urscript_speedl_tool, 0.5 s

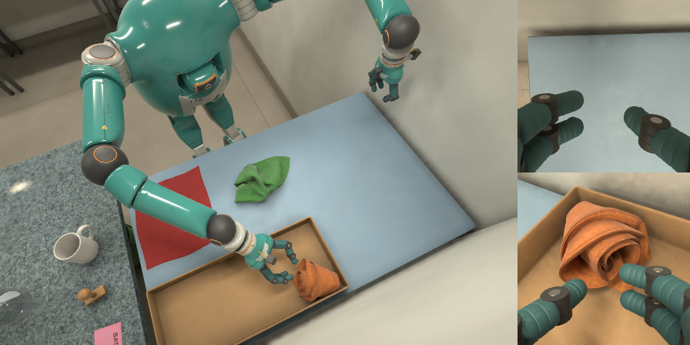R 44 765 89, 71 64 -30, -48 14 -86, 25, tips 0 -22 145, 12 20 146, -12 20 146. L 349 635 586, 20 97 15, 35 7 -94, 31, tips 0 24 145, 12 -23 147, -12 -23 146. Base. Camera 833, -5 89 45, 100 5 0

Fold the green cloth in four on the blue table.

speedl(in_tool([-0.001, 0.000, -0.065, 0.06, -0.11, 0.18]), a=5) # right
rq_move(205) # right
set_thumb([0.000, 0.000, 0.000]) # right
set_index([0.000, 0.000, 0.000]) # right
set_middle([0.000, 0.000, 0.000]) # right
speedl(in_tool([0.000, 0.000, 0.000, 0.00, 0.00, 0.00]), a=5) # left
rq_move(193) # left
set_thumb([0.000, 0.000, 0.000]) # left
set_index([0.000, 0.000, 0.000]) # left
set_middle([0.000, 0.000, 0.000]) # left
set_base([0.000, 0.000, 0.000])
